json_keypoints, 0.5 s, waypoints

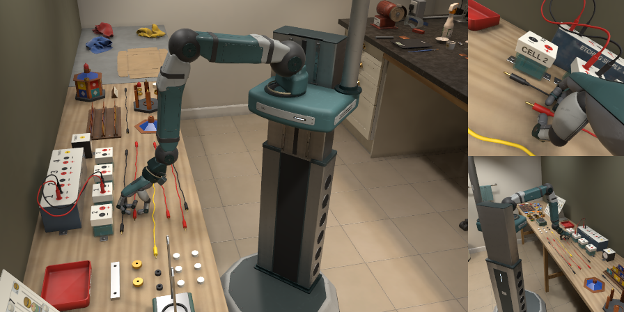R 509 -298 -1, 19 14 -97, 59 -81 0, 10, tips 18 29 106, 18 65 108, 6 43 74. Base. Camera 1353 645 947, -72 -47 -50, -55 83 1
{"arm": {"points": [485.3, -314.8, 115.3, 499.8, -285.6, -1.1, 517.4, -309.9, -1.2], "thumb": [17.6, 29.1, 106.0], "index": [17.5, 64.9, 108.1], "middle": [6.4, 43.3, 74.1]}, "base": [0.0, 0.0, 0.000]}

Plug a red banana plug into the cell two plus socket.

{"arm": {"points": [485.0, -313.8, 108.6, 501.5, -287.3, -7.8, 515.2, -306.3, -7.9], "thumb": [17.7, 33.2, 106.7], "index": [18.7, 59.5, 108.5], "middle": [6.4, 43.3, 74.3]}}
